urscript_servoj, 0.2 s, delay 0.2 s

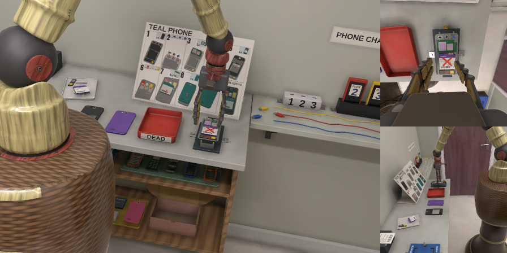R joints 34 34 34 79 1 33 -37, 543 -337 85, 1 1 -100, 4 -100 -1, 62. Torso joints 373. Base. Camera -696 -459 831, 84 12 -53, 20 -98 9
servoj([0.5878, 0.5853, 0.5890, 1.3831, 0.0241, 0.5809, -0.6480])
rq_move(135)
set_torso([0.373])
set_base([0.000, 0.000, 0.0000])

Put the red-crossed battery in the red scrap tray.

servoj([0.6007, 0.6055, 0.5872, 1.3643, 0.0085, 0.5725, -0.6474])
